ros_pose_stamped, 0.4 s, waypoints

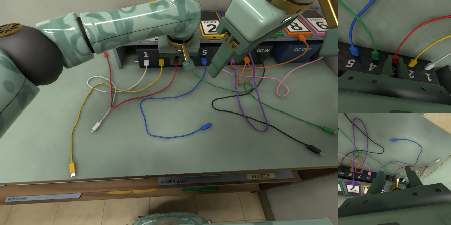R 424 -120 1032, 22 15 -96, -56 83 0, 55. L 634 -48 867, 41 0 -91, 0 100 0, 15. Base. Head -3 57. Camera 198 -4 1223, 54 -3 -84, -5 -100 0
right_pose: {position: {x: 0.4237, y: -0.1202, z: 1.0318}, orientation: {x: -0.293, y: 0.947, z: 0.039, w: 0.129}}
right_gripper: {position: 0.0553}
left_pose: {position: {x: 0.6339, y: -0.0483, z: 0.8667}, orientation: {x: -0.002, y: 0.978, z: 0.001, w: 0.208}}
left_gripper: {position: 0.0148}
base: {forward: 0.0000, left: 0.0000, turn_left: 0.000}
head: {pan: -0.049, tilt: 0.999}

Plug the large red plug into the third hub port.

right_pose: {position: {x: 0.4233, y: -0.1201, z: 1.0319}, orientation: {x: -0.293, y: 0.947, z: 0.039, w: 0.129}}
left_pose: {position: {x: 0.6335, y: -0.0485, z: 0.8671}, orientation: {x: -0.006, y: 0.978, z: 0.002, w: 0.208}}
left_gripper: {position: 0.0258}
base: {forward: -0.0002, left: 0.0000, turn_left: 0.000}
head: {pan: -0.048, tilt: 0.998}
